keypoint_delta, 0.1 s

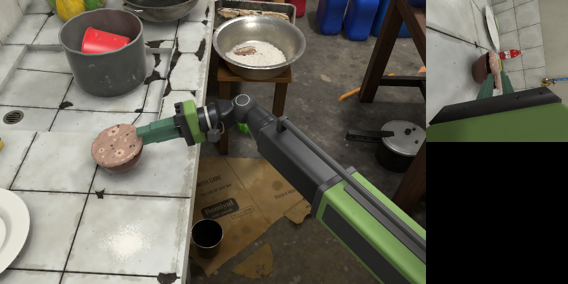R -179 731 680, -97 20 -15, -20 -98 -3, 21. Camera 817, -1 74 67, 100 1 0

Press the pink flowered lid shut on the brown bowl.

R502500501500505500499496499
